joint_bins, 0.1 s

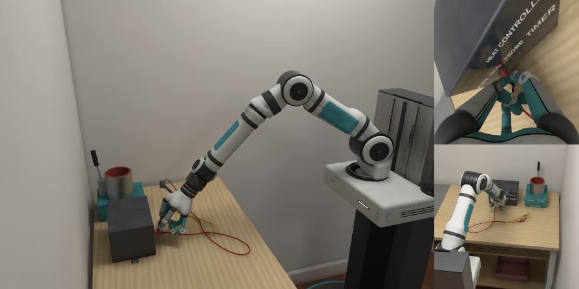R joints 12 48 91 -92 -13 -84, 798 -97 51, 66 9 -74, -74 23 -63, 39, tips 0 28 100, 8 2 145, 16 22 108, -16 21 108, -7 0 145. Torso joints 642. Base. Camera 906 969 773, -26 -89 -37, -96 28 -1

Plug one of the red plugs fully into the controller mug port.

128 127 130 132 128 123 62 128 128 128 128 127 128 128 128 128 128 128 128 128 128 128 128 128 128 128
